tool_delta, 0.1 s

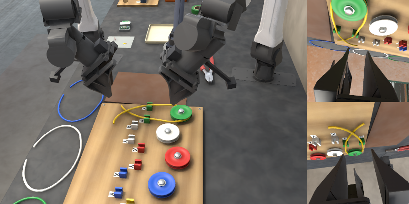R -148 486 635, 62 78 3, -4 0 100, 48. L 29 484 583, -64 77 4, -7 -1 -100, 31. Camera 588, -3 65 76, 100 5 0

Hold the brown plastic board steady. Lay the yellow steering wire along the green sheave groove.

R500504473500497499500 L502497466503500503500
